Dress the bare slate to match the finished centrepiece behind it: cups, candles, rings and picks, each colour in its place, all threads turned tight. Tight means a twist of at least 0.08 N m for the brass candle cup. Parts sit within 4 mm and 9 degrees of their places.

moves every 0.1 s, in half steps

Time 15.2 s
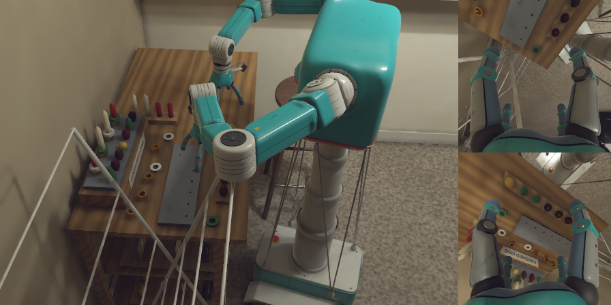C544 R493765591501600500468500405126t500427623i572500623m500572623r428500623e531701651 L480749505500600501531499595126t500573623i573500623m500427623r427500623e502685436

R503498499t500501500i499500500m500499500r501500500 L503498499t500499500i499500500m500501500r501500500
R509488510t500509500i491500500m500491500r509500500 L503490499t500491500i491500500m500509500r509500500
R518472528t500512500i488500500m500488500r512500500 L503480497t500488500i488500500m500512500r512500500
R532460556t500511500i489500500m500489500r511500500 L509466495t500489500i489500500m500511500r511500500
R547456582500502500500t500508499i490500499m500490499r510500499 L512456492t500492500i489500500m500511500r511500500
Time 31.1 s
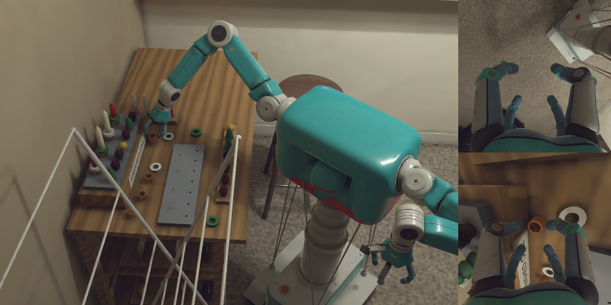C544 R423820610463593502560526425050t500468623i531500623m500531623r469500623e493720625 L607783423500600500426500568070t500542623i541500623m500459623r458500623e676747411

R489540504
R496532500
R500526500
R500514500
hold
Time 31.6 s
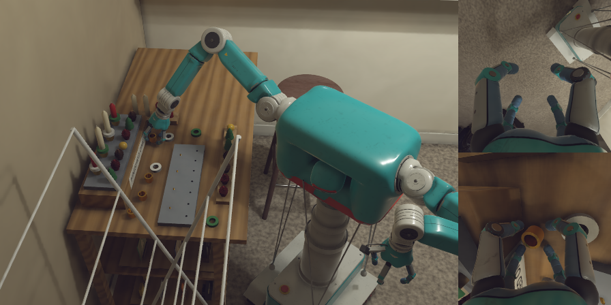C544 R421828611463593502560526425050t500468623i531500623m500531623r468500623e488725625 L607783423500600500426500568070t500542623i541500623m500459623r458500623e676747411

hold
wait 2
Rt500504500i495500500m500495500r505500500
Rt500511500i488500500m500488500r512500500
Rt500511500
Rt500503499i494500498m500494498r506500498
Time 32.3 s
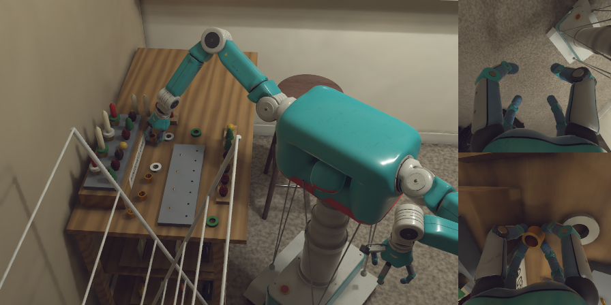C544 R421828611463593503560526425031t500478623i522500624m500522624r477500624e488725625 L607783423500600500426500568070t500542623i541500623m500459623r458500623e676747411

Rt500507497i488500495m500488495r512500495
Rt500510495i484500492m500484492r517500492
R502496501i484500492r516500492
R504490502
R508482501m500486493
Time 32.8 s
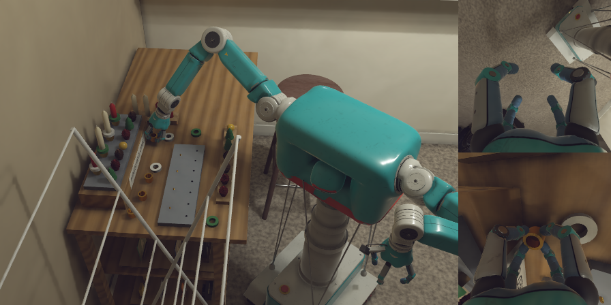C544 R422827611463593503560526425027t500479622i520500622m500520622r480500622e488725625 L607783423500600500426500568070t500542623i541500623m500459623r458500623e676747411

R516466498
R523450497
R527446499t500510495i483500491m500484492r517500492
R524454500t500512494i480500489m500481490r519500490
R517468501500500500500t500514493i478500488m500479488r521500488
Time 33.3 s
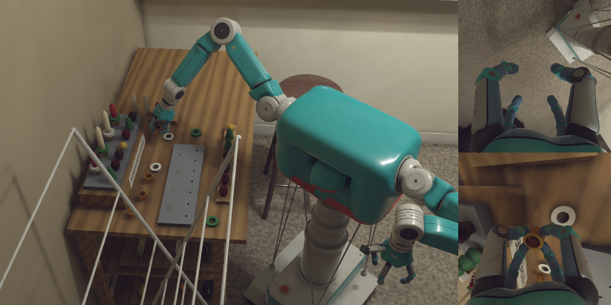C544 R427816610463593503560526425026t500480621i520500622m500519622r480500622e496716625 L607783423500600500426500568070t500542623i541500623m500459623r458500623e676747411

R509480500
R504490500
Rr521500489
hold
hold
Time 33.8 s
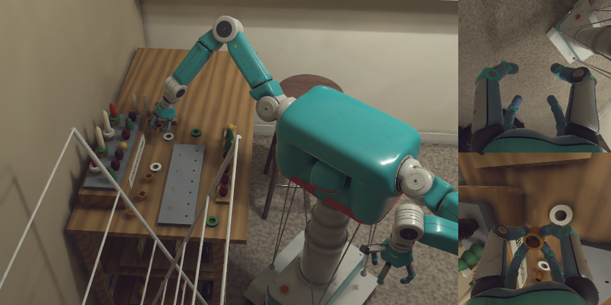C544 R428815610463593503560526425026t500480621i520500622m500519621r480500621e498715625 L607783423500600500426500568070t500542623i541500623m500459623r458500623e676747411

R509480489501496498500
R524464471502492496500
R545468443501484494500
R563482423501478492500
R569498413503476488500
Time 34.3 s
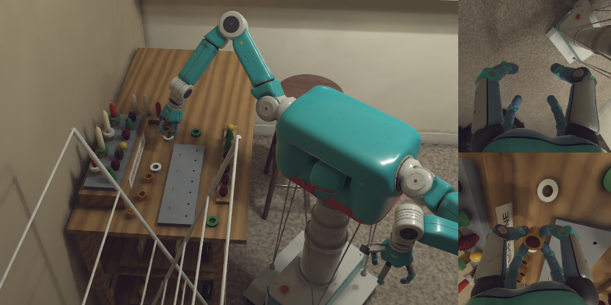C544 R439809596468595500571524434026t500480621i520500622m500519621r480500621e503710624 L607783423500600500426500568070t500542623i541500623m500459623r458500623e676747411

R568508416503476488500
R552516436501482492500
R535518456501488494500
R516512479
R505502493
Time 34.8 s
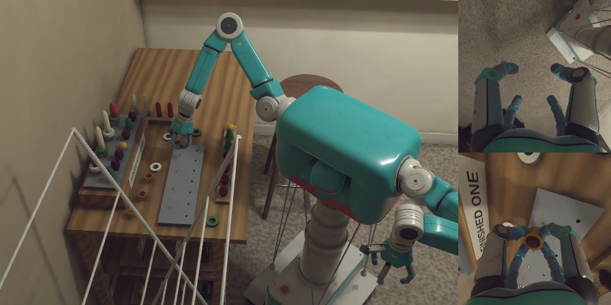C544 R449813584474597497580520443026t500480621i520500622m500519621r480500621e500711622 L607783423500600500427500568070t500542623i541500623m500459623r458500623e676747411

hold
hold
hold
Re502508510
Re503520523
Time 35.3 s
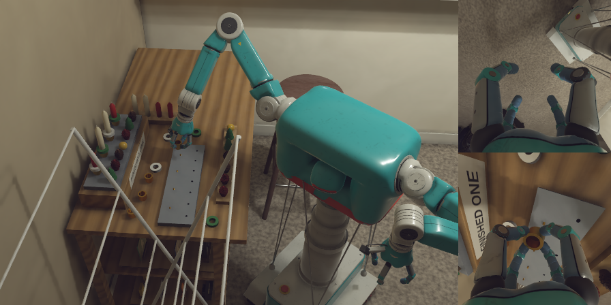C544 R449813583474596497580520443026t500480621i520500622m500519621r480500621e500712623 L607783423500600500426500568070t500542623i541500623m500459623r458500623e676748411

R502498501500498500500e503526528
Re504526526
Re503526523
Re503526523
Re503526523
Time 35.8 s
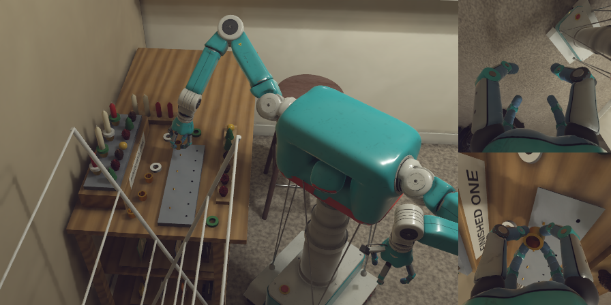C544 R449813584474596497580520444026t500480621i520500622m500519621r480500621e501719630 L607783423500600500426500568070t500542623i541500623m500459623r458500623e676747411

Re502526521
Re503526519
Re503526517
Re503526517
Re502524514
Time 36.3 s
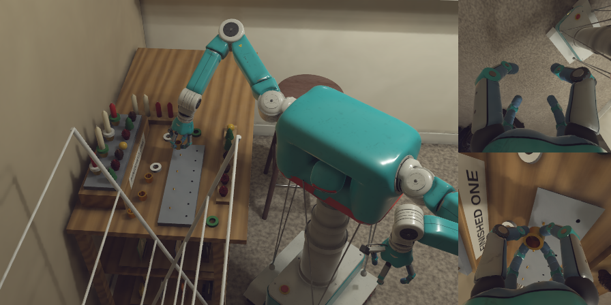C544 R449813583474596497580520444026t500480621i520500622m500519621r480500621e502726635 L607783423500600500426500568070t500542623i541500623m500459623r458500623e676747411

hold
hold
R506510501
R510522502
R507530503
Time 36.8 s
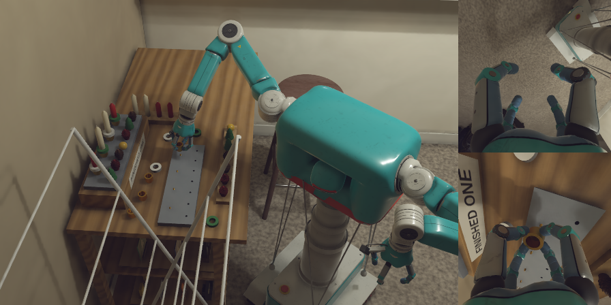C544 R450816584474597497580520444026t500480621i520500622m500519621r480500621e501728636 L607783423500600500426500568070t500542623i541500623m500459623r458500623e676747411

R504532502
R500528500
R500522500
hold
R502500501
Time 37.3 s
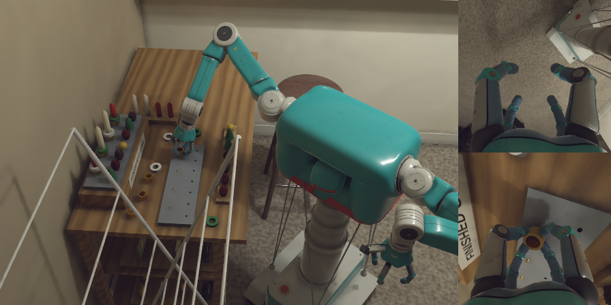C544 R451823584474596497580520444026t500480621i520500622m500519621r480500621e497728634 L607783423500600500426500568070t500542623i541500623m500459623r458500623e676747411

Rm501480489r520501490
hold
Rt500510495i483500491m501484492r516500493
Rt500503499i494500498m500494498r506500498
Rt500499500i501500500m500501500r499500500
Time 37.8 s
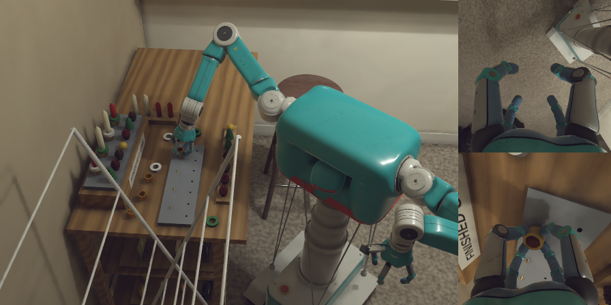C544 R451823584474596497580520444027t500479622i520500622m500520622r480500622e497728634 L607783423500600500426500568070t500542623i541500623m500459623r458500623e676747411

R500500500t500498500i502500500m500502500r498500500
R500500500t500497500i503500500m500503500r497500500
Rt500496500i504500500m500504500r496500500
Rt500493501i508500501m500508501r493500501
Rt500495501r493500501
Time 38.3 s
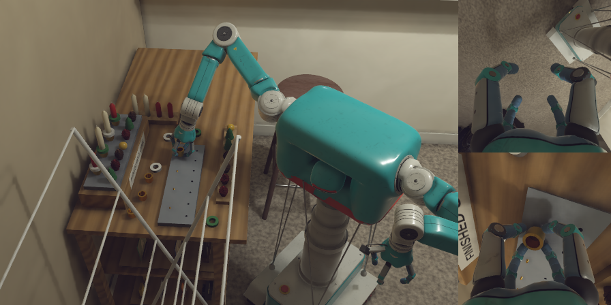C544 R451823584474597497580520444040t500472622i527500623m500526622r474500622e497729634 L607783423500600500426500568070t500542623i541500623m500459623r458500623e676747411

Rt500496501m500506501
hold
Ri502500500r498500500
R499498502501500494500
R497498501502500486500m500501500
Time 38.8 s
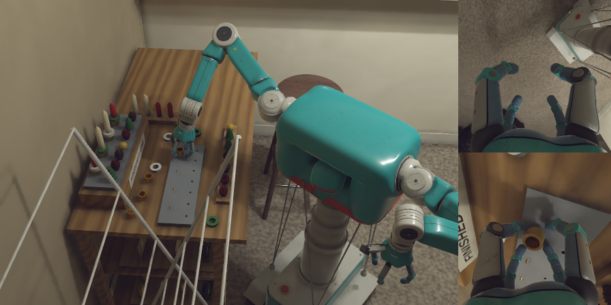C544 R451823584477597498581518444047t500470623i531500623m500530623r469500623e497729634 L607783423500600500426500568070t500542623i541500623m500459623r458500623e676747411

R495498502502500477500
R496498500502500470500
R496498500503500473500
R496498500503492479500
R498496499503458488500
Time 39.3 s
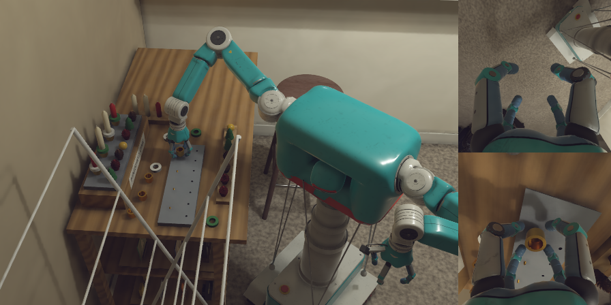C544 R450823584499600500586501449047t500470623i531500623m500531623r469500623e491731631 L607783423500600500426500568070t500542623i541500623m500459623r459500623e676747411

R500496500502422496500
R502498501500406500500
R501498503499402502500
R501498503499402502500e504506506
R500498500499408502500
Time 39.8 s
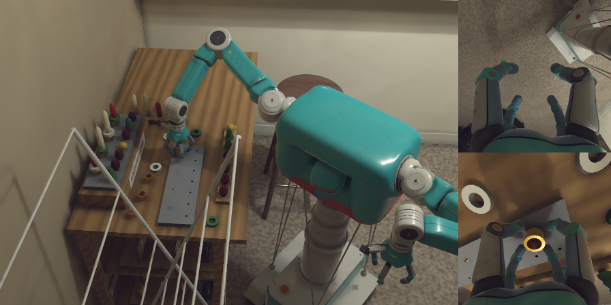C544 R450823584500600499594500534047t500470623i531500623m500531623r469500623e491732631 L607783423500600500426500568070t500542623i541500623m500459623r458500623e676747411

R500498500502434501500
R502498501502464501500
R502498501500480500500
R500498500500484500500
R500498500500484500500
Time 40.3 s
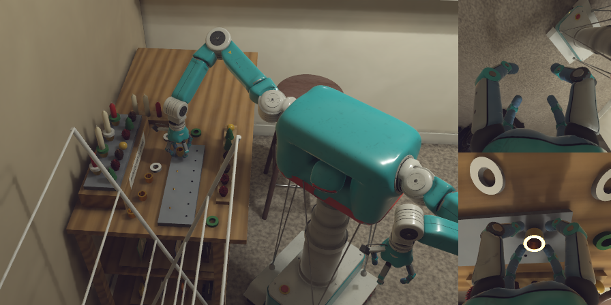C544 R450823584500600500580500561047t500470623i531500623m500531623r469500623e490732631 L607783423500600500427500568070t500542623i541500623m500459623r458500623e676747411

R500498500500482500500
R502498501500482500500
R500498500500482500500
R500496500500484500500
R499496502499486502500e506514511
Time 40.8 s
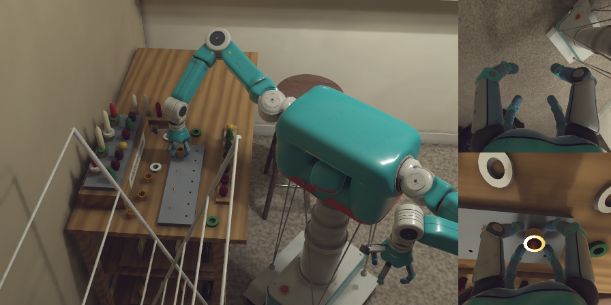C544 R450823584500600501569500573047t500470623i531500623m500531623r469500623e490732631 L607783423500600500427500568070t500542623i541500623m500459623r458500623e676747411

R501498503499490502500e508528517
R502498501498494499500
hold
R500498500
hold
Rt500504500i496500500m500496500r504500500
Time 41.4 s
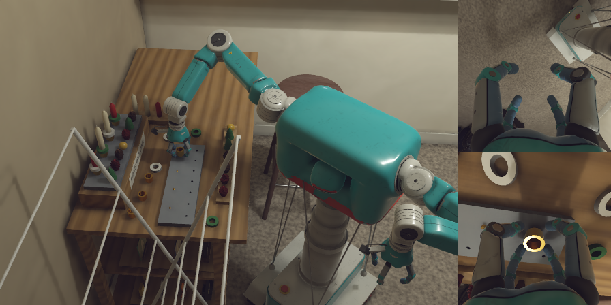C544 R450823584500600500566500575047t500470623i531500623m500531623r469500623e491735633 L607783423500600500427500568070t500542623i541500623m500459623r458500623e676747411

Rt500511500i488500500m500488500r511500500
R500498500500504500500t500503500i497500500m500497500r503500500
R500498500500510500500t500507497i489500496m500489496r511500496
R500498500500520500500t500504500i495500500m500495500r505500500
R502496501500550500500t500503501i497500501m500497501r503500501
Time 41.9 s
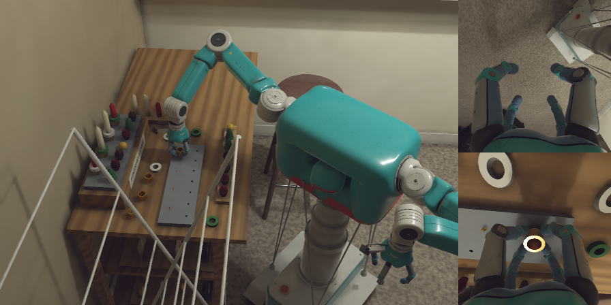C544 R450824584500600500572500570029t500479622i521500621m500522622r478500622e491735633 L607783423500600500426500568070t500542623i541500623m500459623r458500623e676747411

R500496500500578500500t500498501i503500501m500502501r498500501
R500500500501592498500t500504497i492500496m500491495r509500495
R500502500501594498500t500511494i483500491m500482491r518500491
R500500500500594500500t500514493i479500489m500477488r522500489
R500498500500596500500i479500489m500478488r521500489
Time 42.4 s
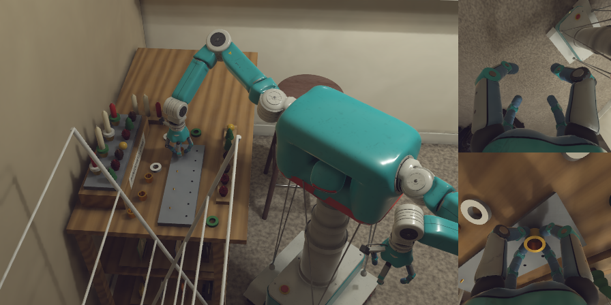C544 R450824584500600500600500496026t500481621i519500621m500520622r480500621e491734632 L607783423500600500426500568070t500542623i541500623m500459623r458500623e676747411

R500498500500596500500t500512494m500478488r521500489
R500500500500594500500
R498502499500594500500
R498502499498594499500
R498502499498596499500
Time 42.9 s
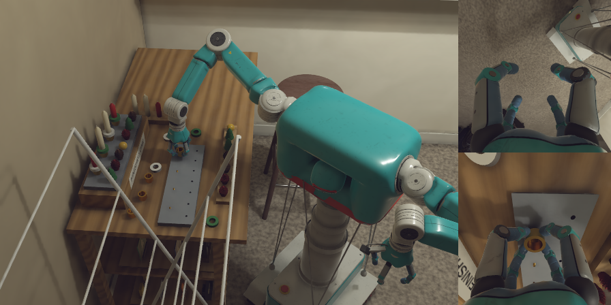C544 R450824584500600500559500420025t500481621i519500621m500520621r480500621e491734632 L607783423500600500427500568070t500542623i541500623m500459623r458500623e676747411

R498500499501596498500
R498500499501594498500
R497502501500594500500
R497500501500594500500
R497500501500596500500
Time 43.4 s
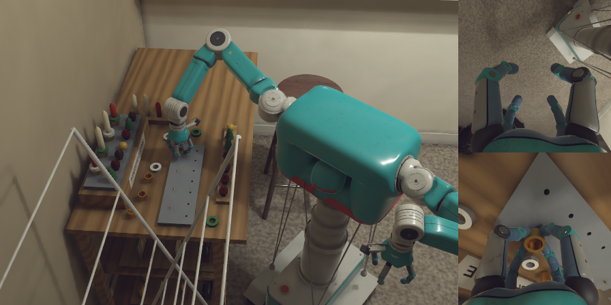C544 R450824584500600500475500403025t500481621i519500621m500520621r480500621e490733631 L607783423500600500427500568070t500542623i541500623m500459623r458500623e676747411

R497502501498596499500
R497502501498594499500
R497500501500594500500
R497502501501596498500
R497502501500596500500
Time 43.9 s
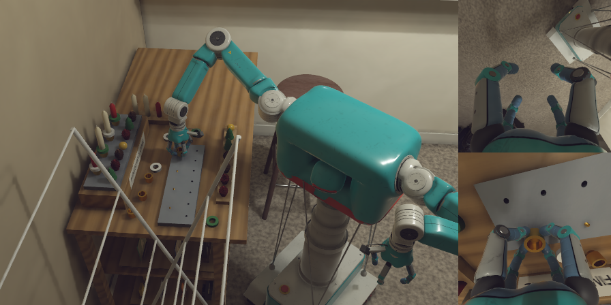C544 R450824584500600500409500459025t500481621i519500621m500520621r480500621e490732630 L607783423500600500427500568070t500542623i541500623m500459623r458500623e676747411

R497500501500594500500
R497500503500594500500
R497502503500596500500
R497502503500596500500
R497502503498594499500
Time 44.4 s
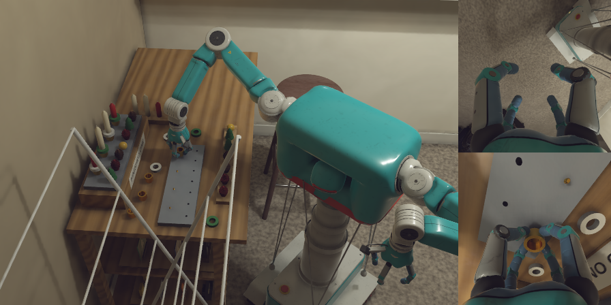C544 R450824584500600500411500545025t500481621i519500621m500520621r480500621e490731630 L607783423500600500427500568070t500542623i541500623m500459623r458500623e676747411

R497502503498594499500
R498500504500594500500
R498502504501594498500
R499502502501596498500
R499500502500596500500m501479489
